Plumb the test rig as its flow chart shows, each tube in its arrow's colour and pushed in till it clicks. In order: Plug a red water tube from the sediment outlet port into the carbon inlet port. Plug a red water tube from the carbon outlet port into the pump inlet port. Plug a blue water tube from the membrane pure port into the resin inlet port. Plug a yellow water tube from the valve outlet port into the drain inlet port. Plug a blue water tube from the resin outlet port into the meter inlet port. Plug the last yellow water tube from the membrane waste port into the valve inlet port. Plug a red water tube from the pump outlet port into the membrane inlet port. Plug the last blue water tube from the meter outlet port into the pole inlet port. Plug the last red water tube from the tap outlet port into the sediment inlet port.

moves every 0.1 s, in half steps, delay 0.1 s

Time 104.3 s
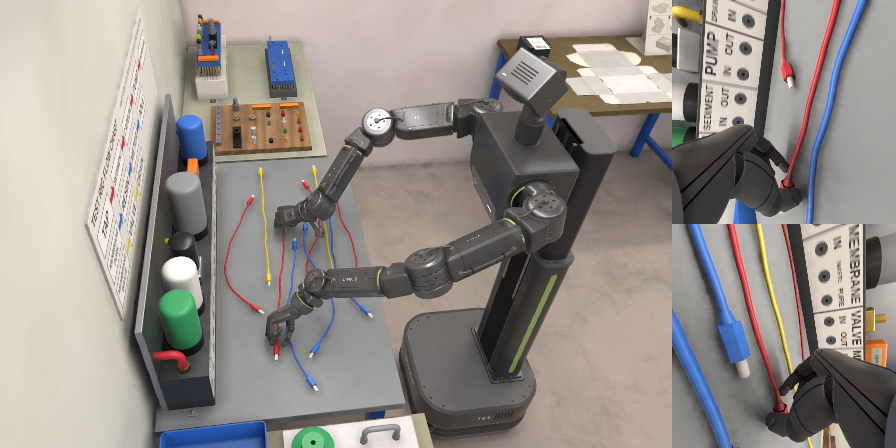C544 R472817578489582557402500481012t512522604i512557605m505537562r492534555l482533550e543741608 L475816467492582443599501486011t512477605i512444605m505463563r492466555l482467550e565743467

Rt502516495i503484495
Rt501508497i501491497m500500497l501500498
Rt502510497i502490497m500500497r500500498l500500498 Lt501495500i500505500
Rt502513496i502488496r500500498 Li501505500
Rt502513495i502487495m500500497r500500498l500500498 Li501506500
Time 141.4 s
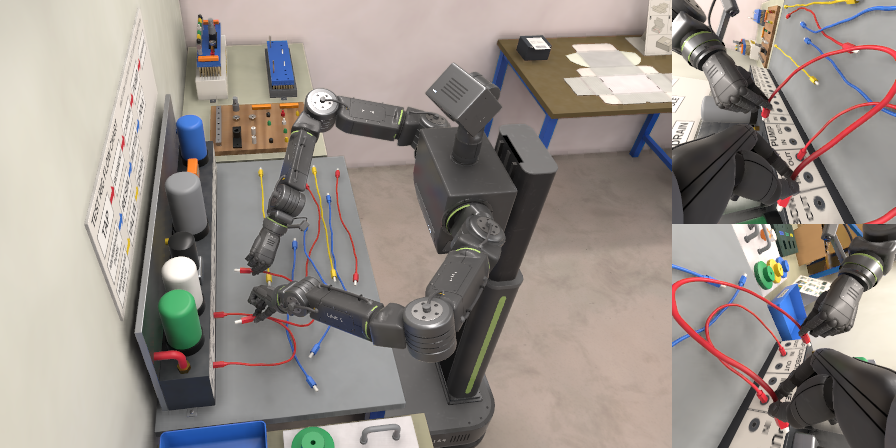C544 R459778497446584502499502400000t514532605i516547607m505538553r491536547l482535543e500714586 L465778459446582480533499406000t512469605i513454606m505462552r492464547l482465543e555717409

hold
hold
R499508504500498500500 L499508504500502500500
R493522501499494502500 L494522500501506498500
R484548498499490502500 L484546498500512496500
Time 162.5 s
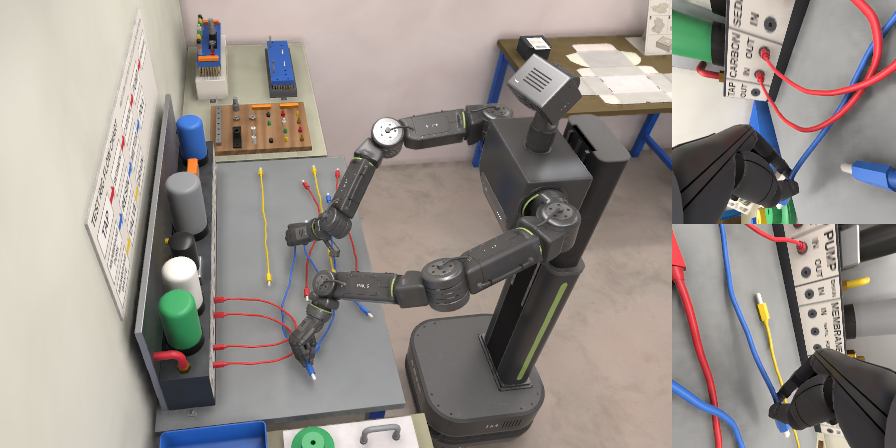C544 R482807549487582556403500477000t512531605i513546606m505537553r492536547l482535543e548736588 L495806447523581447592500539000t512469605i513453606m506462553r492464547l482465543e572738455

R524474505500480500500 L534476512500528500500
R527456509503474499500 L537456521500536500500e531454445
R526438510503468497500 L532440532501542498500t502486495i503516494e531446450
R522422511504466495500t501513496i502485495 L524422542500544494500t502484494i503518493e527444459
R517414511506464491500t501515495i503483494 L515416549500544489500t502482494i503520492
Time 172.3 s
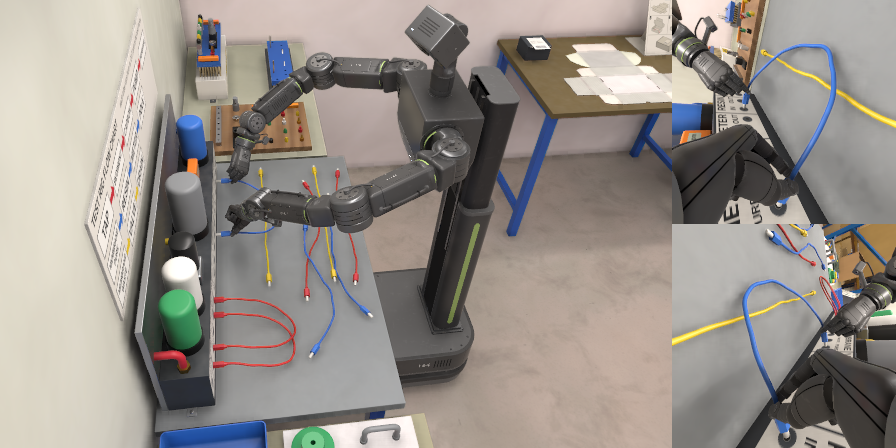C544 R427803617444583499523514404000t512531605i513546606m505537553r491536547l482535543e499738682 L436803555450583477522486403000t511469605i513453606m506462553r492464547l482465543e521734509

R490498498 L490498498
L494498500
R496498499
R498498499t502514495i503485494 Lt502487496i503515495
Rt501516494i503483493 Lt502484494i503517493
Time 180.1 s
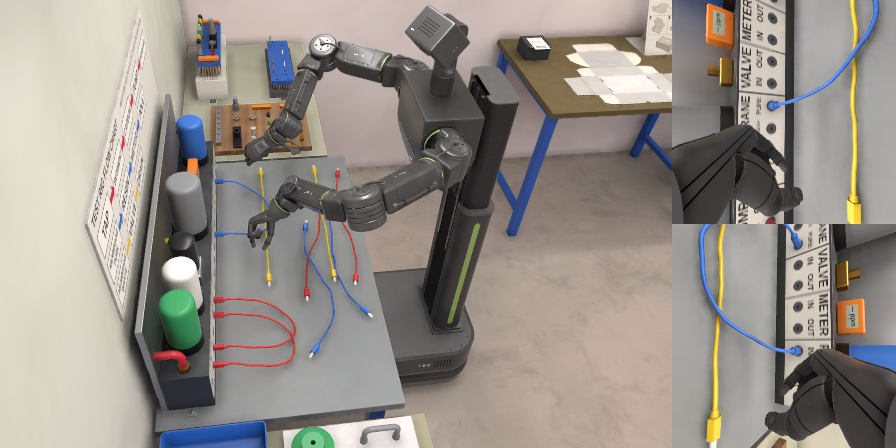C544 R444796633471581551421510439011t513522605i513557605m505536562r491534555l482532550e501724688 L458796534489581442594490468012t513477605i513444605m506463562r492467555l482468550e528723500

R524530520491544511500e493520486 L532530474504462512500e503530499
R522526520494542509500e493522484 L529526475503464510500
R519522516495534507500 L525524480501470507500
R514516512498524506500 L517516485500478506500
R508510507499514502500 L510510491500486504500
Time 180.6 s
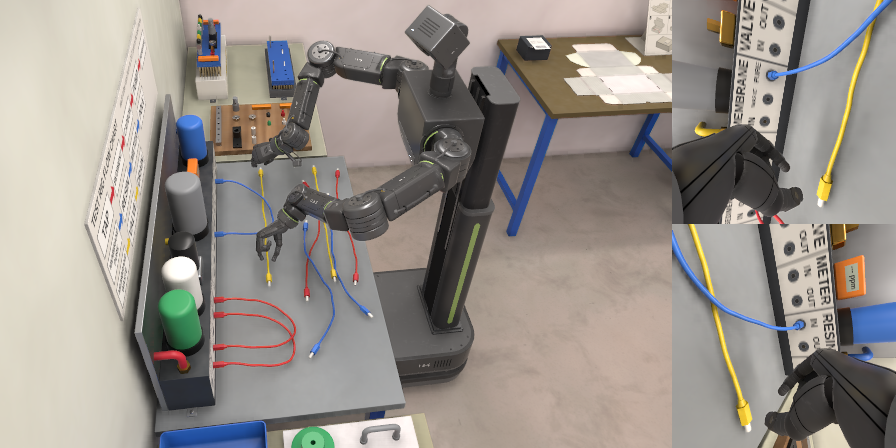C544 R449802637481582553407501464011t513522605i513557605m505536562r491534555l482532550e500729686 L464802529497582443600499494012t513477605i513444605m506463562r492467555l482468550e529729498

R505504504
R504500501500502500500 L504500500500498500500
hold
L502498501
hold
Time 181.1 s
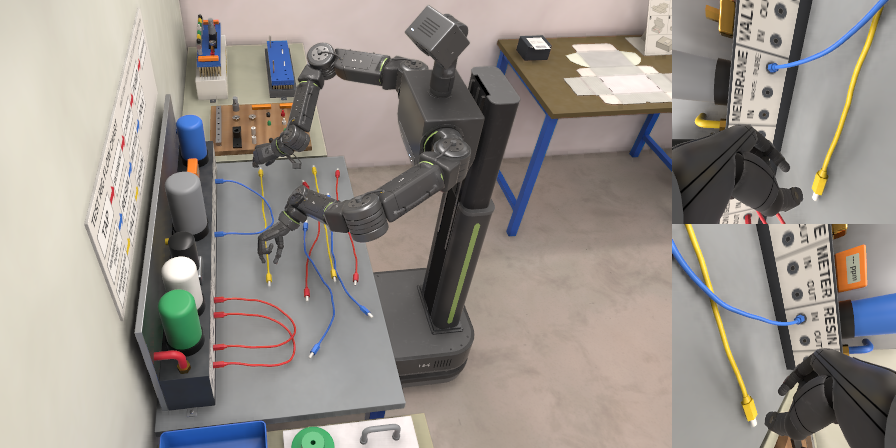C544 R450803638482582554405500468011t513522605i513557605m505536562r491534555l482532550e500731686 L465803528499582443600500498012t513477605i513444605m506463562r492467555l482468550e529731499

R500504500 L500502500
R497516501 L499516502
R496532500502500501500 L497532501
R495548502 L496550500
R493556501 L496556500500502500500
R497552501 L500552500
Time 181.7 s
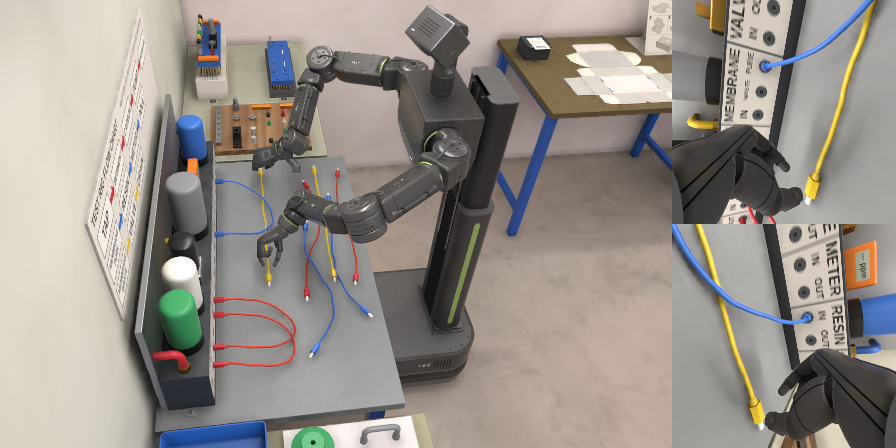C544 R449808638482582554405500469011t513522605i513557605m505536562r491534555l482532550e500733684 L464808528499582442600500498012t513477605i513444605m506463562r492467555l482468550e528733500

R500538500 L502540501
R502524501e496510488 L502526501
R502514501 L502514501e494506509
R502506501 L502506501
hold
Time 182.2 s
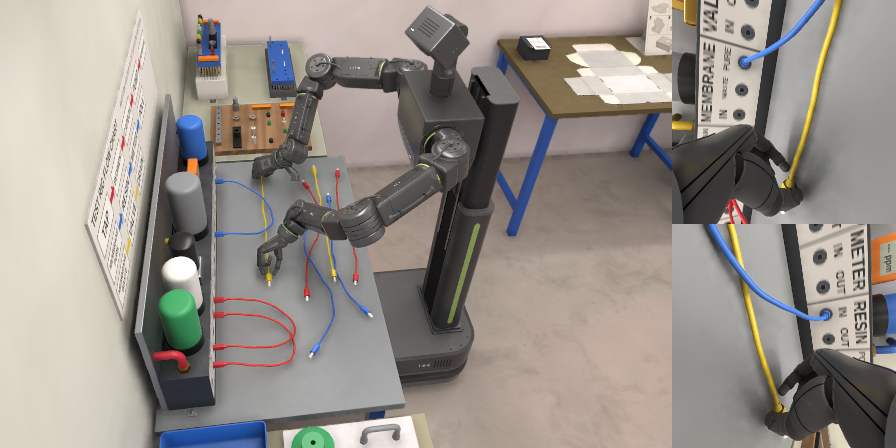C544 R448816638482582555405500469011t513522605i513557605m505536562r491534555l482532550e499738682 L464816528499582442600500497012t513477605i513444605m506463562r492467555l482468550e527738502

hold
hold
Rt501505500i500497500 Lt500496500i500504500
Rt500505500i500496500 Lt500495500
Li500505500
Rt500505500i500495500 Lt501495500i501506500
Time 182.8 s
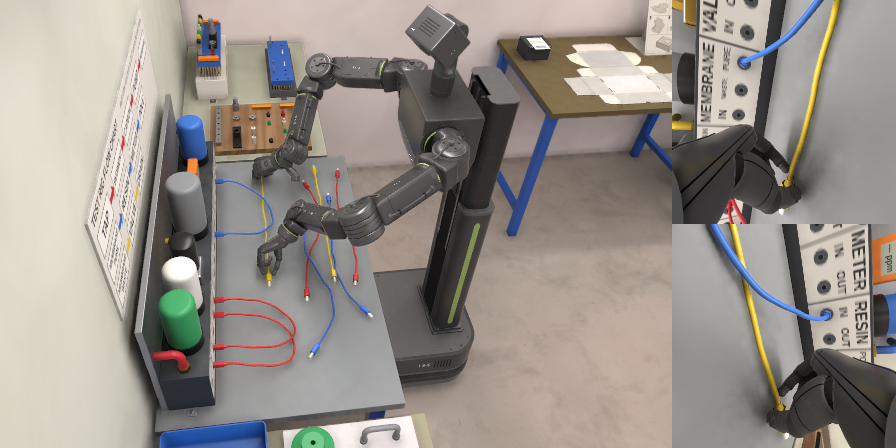C544 R448816638482582555405500468007t512526605i513555605m505536562r491534555l482532550e499738682 L464816528498582442600500497008t512474605i512445606m506463562r492467555l482468550e527738502

Rt501505500 Lt501495500i501506500
Rt501505500i501495500 Li501507500
Rt501505500i501494500 Lt500495500i501508499
Rt500505500i501494500 Lt500495500i501509499
Rt500505500i501493500 Lt500497500
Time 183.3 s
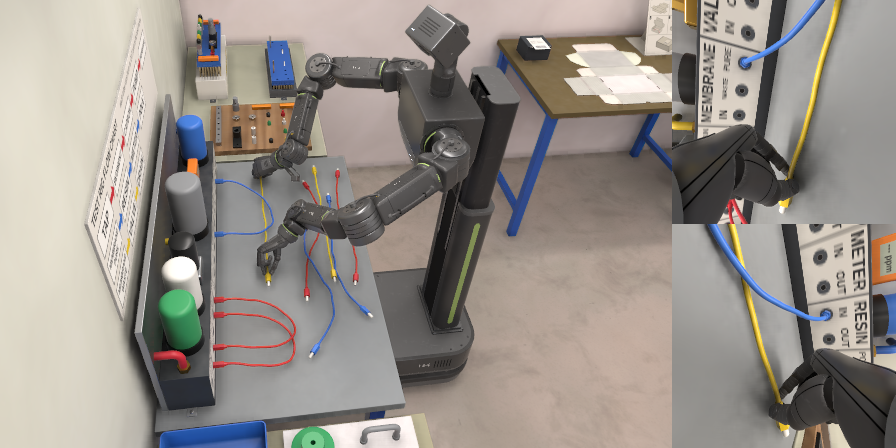C544 R448816638482582554405500468000t513532605i513551606m505536562r491534555l482532550e499738682 L464816528498582442600500497000t513468605i513450606m506463562r492467555l482468550e527738502

R502502501t500503498i501494498 Lt501492497i502512496r500500499
Rt501514495i503484494m500500499r500500498l500501499 Lt502483493i504521492m500500497r500500498l500500498
Rt502522491i504476490m500500497l501500498 Lt502476489i505527488r500500497
Rt503525490i505474489r500500497
Rm500500497l501500498 Lm500500497r500500498l501500498
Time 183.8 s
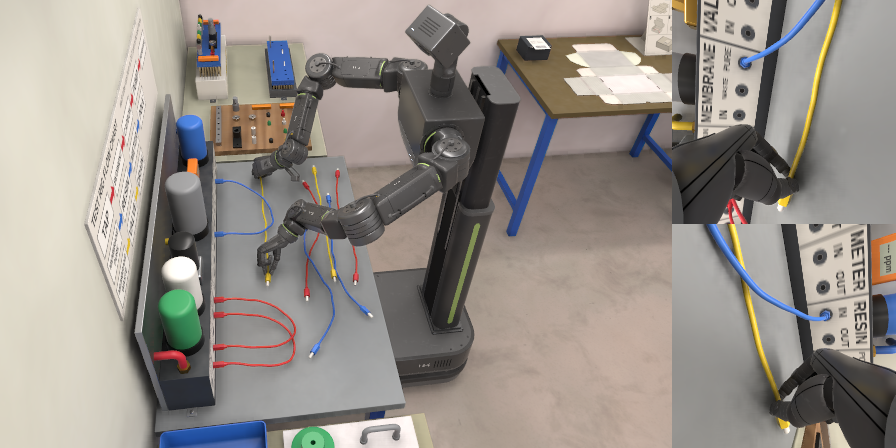C544 R448816638482582555405500468000t513534605i514549606m506536560r492534554l482533549e499738681 L464816528498582442600500497000t513468605i513453606m506463559r492467553l482467548e527738502

Rm500500497r500500498l501500498 Lr500500498
Rr500500498 Lm500500497r500500498l501499498
R502500501m500500497r500500498l500500498 L503500499
R503494499 L502494501m500500498r500500498l500500498
R503482497m500500497r500500498l500500498 L502482505
R504462491t502522491i504476490r500500498 L500462511t502478491i504523490m500500498r500500498l500500498
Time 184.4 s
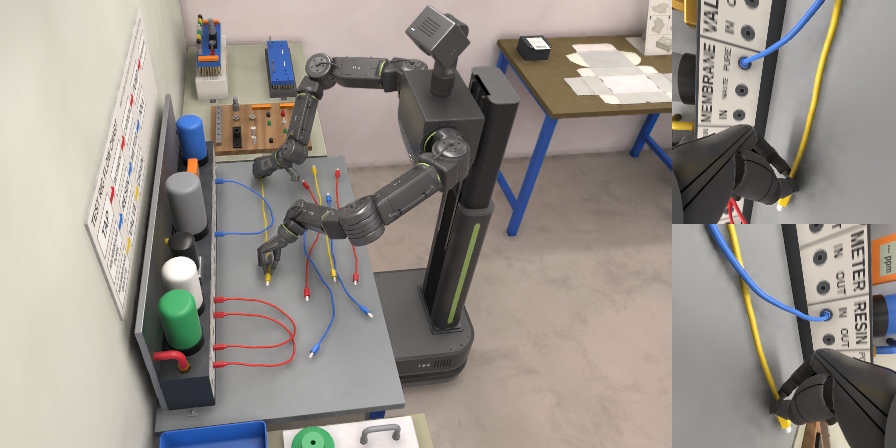C544 R448816638482582555405500468000t513534605i513549607m506536556r492533551l482533546e499737681 L464816528498582442600500497000t513468605i514453606m506463556r492467551l483467545e527738502

R505448487t501516494i503482493l500501498 L501448513t501484494i503517493m500500498r500499498
R505450487t501512496i502486495m500501499r500501498 L501450513t501487496i502513495l500499499
R504462491t501513496m500501499 L502460512m500499498
R502478494l500501499 Lr499499499
Rm500501499r500501499 L501490503l500499500
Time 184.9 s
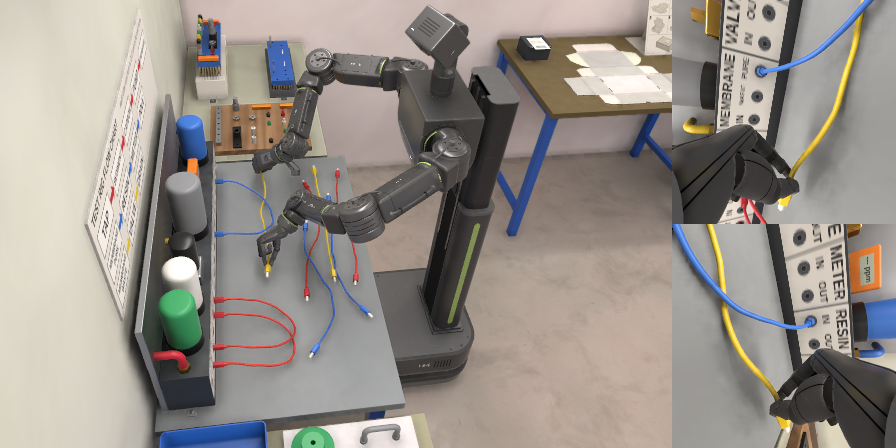C544 R448808636482582554405500468000t512533605i513549607m506537553r492534548l482534544e499734682 L464808531498582443600500497000t513468605i513452606m506463553r492466548l482466543e527734501

hold
hold
R514496502500496500500 L514496502500504500500
R530494506500490500500 L530494506500510500500e510490487
R556492510500482500500r499501500l500501500 L557490508500520500500e525486471
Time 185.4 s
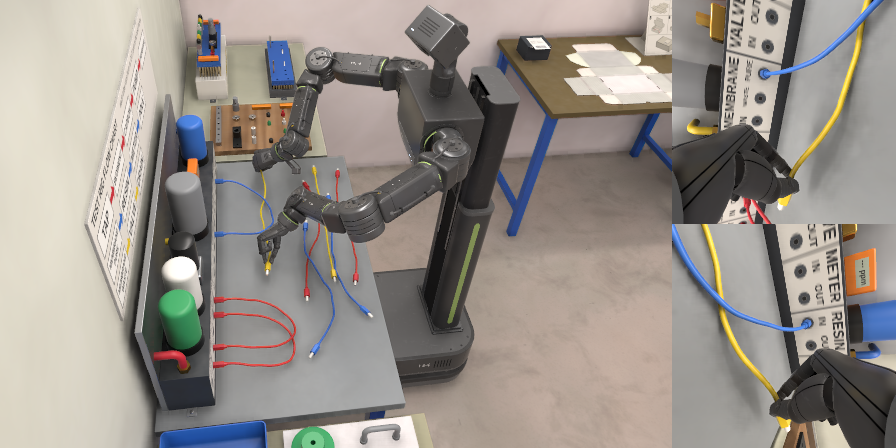C544 R449807635482582554405500467000t512533606i513549607m506538552r492535547l482534543e499733683 L465807531498582443600500496000t513468605i513452606m506462552r491465547l482465543e527733501

R580488511500472500500 L580486511500530500500e539482457
R589474508500466500500t502514495i503484495e526478554 L588476512500538500500t501487495i503515494r500499499l500499499
R582460499502462501500t502517494i503482494e525468551 L582462509500542500500t501485494i503518493
R555440481503460497500t502519492i504480492 L553442502497542497500t501483493i503520492
R526424463506460496500t502522491i504478490 L522424494497542492500t501481492i502521491r500499500
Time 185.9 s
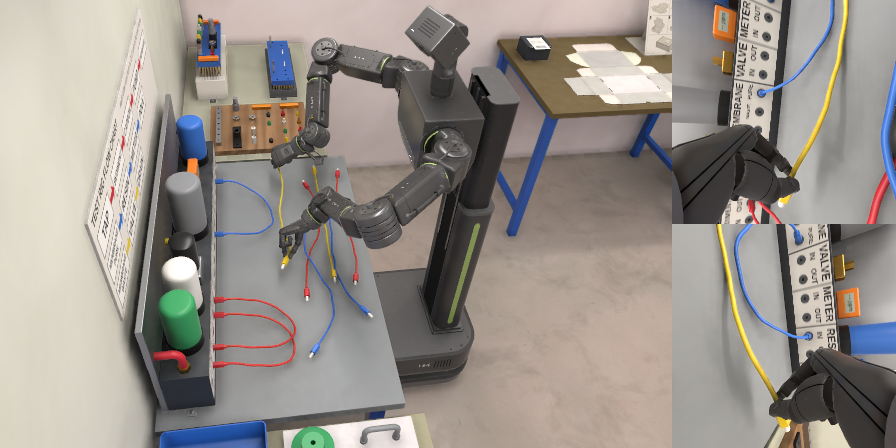C544 R464802636470582549415500447000t512533606i513548607m506538552r491536547l481535543e504729693 L479802533484582445596500472000t514468605i517453607m506462552r491464547l482465543e535729492

R499414448510460491500t503524490i505476489 L494412487494540489500t501479491i500522490
R485410440513460488500t502522492i504478491 L478410485491540485500t502477490i502524488
R479416433514460486500t502515495i503484495r500501499e487430462 L470418484490540483500
R476428432516458487500 L468428483490542483500
R476444430515458489500t501514495i502485495 L466444482487542484500e517466496
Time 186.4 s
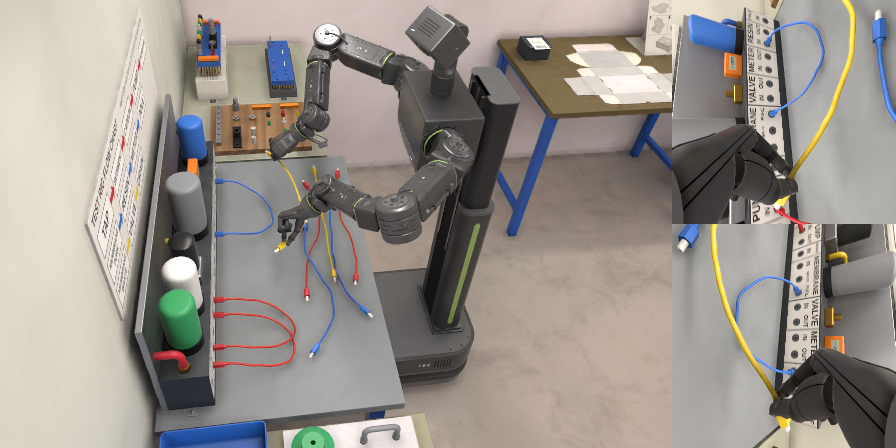C544 R463784625462580546435511425000t513533606i514548607m506538552r491536547l481535543e504717692 L477785531476581446583488445000t511468605i514453606m506462552r492464547l482464542e546717485

R475460429515458489500t501518494i502483494 L466460482487542484500
R475474429514458493500t501521493i502481492 L466474482488544487500
R473486429511456494500t501522492i501479491 L466484482491544490500e502492501
R473492429509454495500t501524491i499477490 L464492481494546493500e501506498
R473496429506454496500t502525489i502474488 L465496479495546496500e498510499
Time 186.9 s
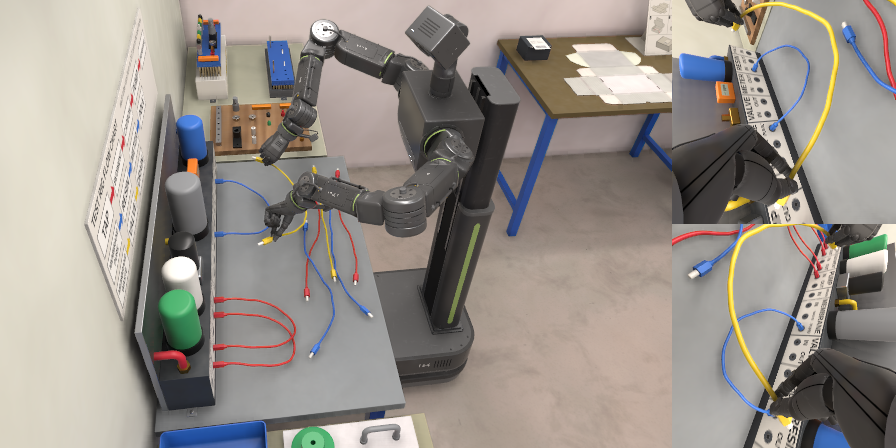C544 R457778609453578541462524411000t512534606i516548607m506538552r491536547l481536543e500709681 L469778527467579449560476424000t511468605i514453606m506462552r492464547l482464542e548711484

R475498429501454498500t503526489i503473487 L465498479501546498500
R475500429494454500500 L465498479504546500500
R475500434489456500500 L467500480510544502500
R474506436485458500500e489518470 L465504479512542503500
R473516439484460498500 L465514479514540503500
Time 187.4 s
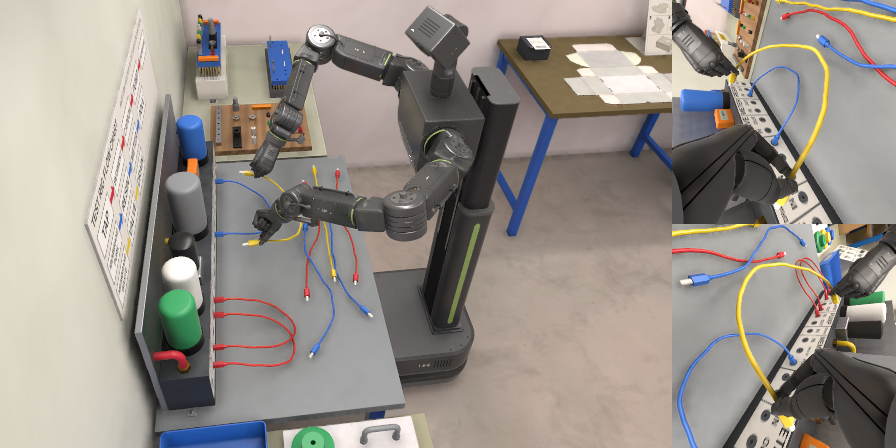C544 R450778593444580523494523403000t511535606i514548607m506538552r491536547l481536543e497709672 L461778523454581464531477408000t511468605i514453606m506462552r492464547l482464542e549713483

R470526445484462498500 L464526481514538503500
R469546455487470499500 L465544484512530503500
R467564469491480501500 L465562490510520502500
R466580482 L464578494
R464588492 L465588497e458556530
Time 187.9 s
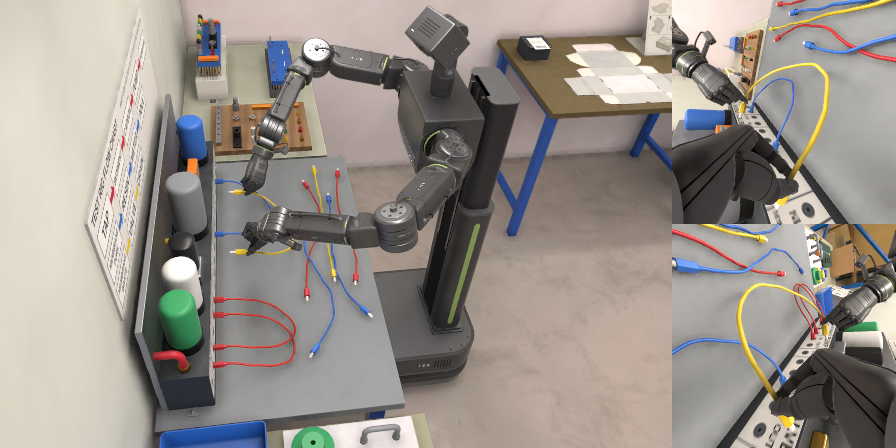C544 R443787582442582503516515402000t511535605i514548607m506538552r491536547l481536543e495717666 L452787519447583483510486402000t511468605i514453606m506462552r492464547l482464542e545723485

R467584495498498499500 L467584497499502502500e456550534
R468572498 L468572498
R470550499 L471546497
R475528498 L475526498
R483512500t504522491i504476490 L481510499t503480492i504521491
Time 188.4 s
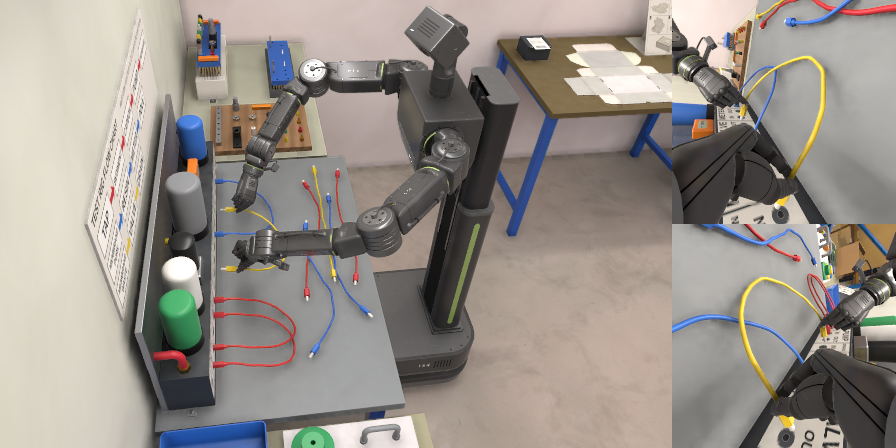C544 R436802581443582501518514403000t511535605i514548607m506538552r491536547l481536543e493731659 L445802518447583484509486401000t511468605i514453606m506462552r492464547l482464542e537734491

R489502500t503516494i503482493 L487502501t502486495i502515494
Rt502514496i502484495 Lt502488496i502513495
R499498502
Rt499514495
Rt502516495i501483494
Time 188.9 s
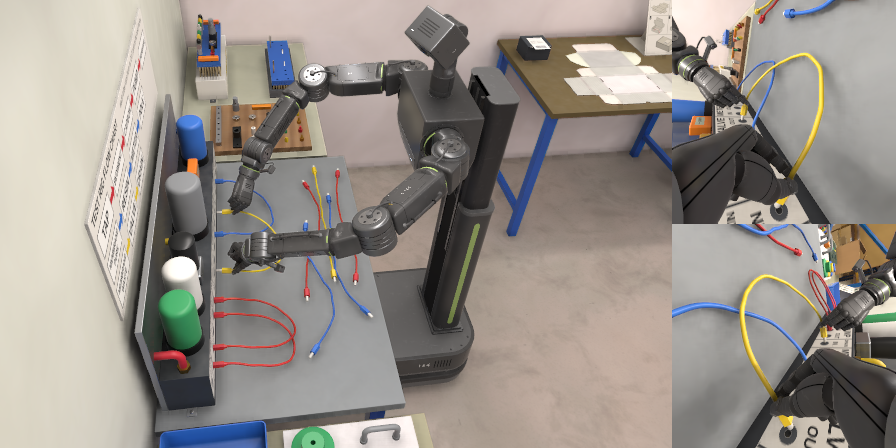C544 R433803580443582501517514402000t511534606i514548607m506538552r491536547l481536543e494734657 L442803518446583484509486401000t511468605i513452606m506462552r492464547l482464542e535736493

hold
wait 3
R503498503
hold
R505498504
hold
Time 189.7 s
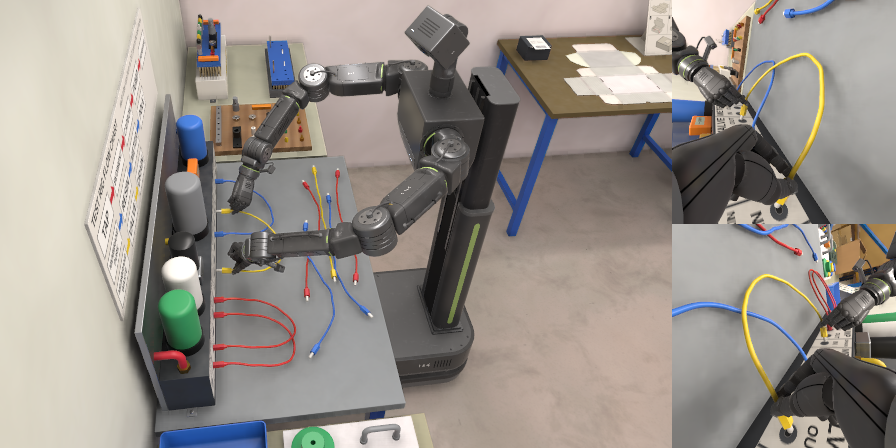C544 R433803580442582501517514402000t511534606i513548607m506538552r491536547l481536543e494734657 L442803518446583483509486401000t511468605i513452606m506462552r492464547l482464542e535736493

hold
hold
R501498503501502498500 L501498503501496498500
R499500502500502494500 L499498502500494496500
R497500501501502492500 L497500501500492494500
R497500501501502492500 L496500500500490494500
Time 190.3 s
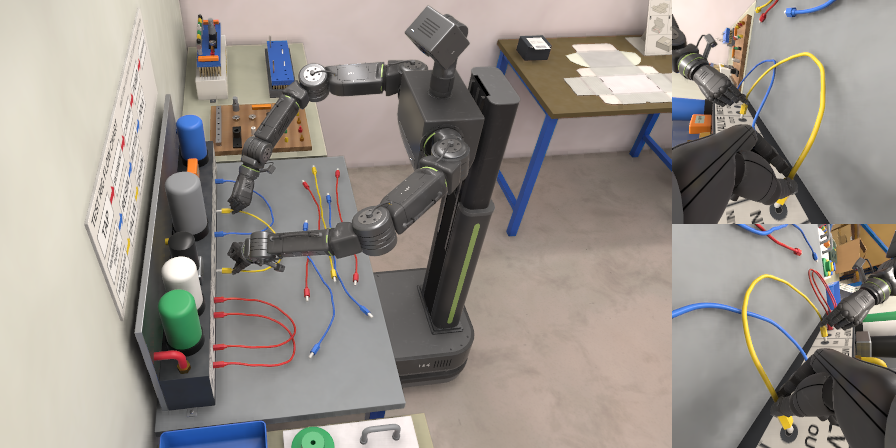C544 R433803581444583502517514402000t511534606i513548607m506538552r491536547l481536543e494734657 L442803518448583483511486402000t511468605i513452606m506462552r492464547l482464542e534736494

R495498502 L495500502
R493498501 L491498501
R491498501501500498500 L490498503
R489498500 L489498500
R494498500
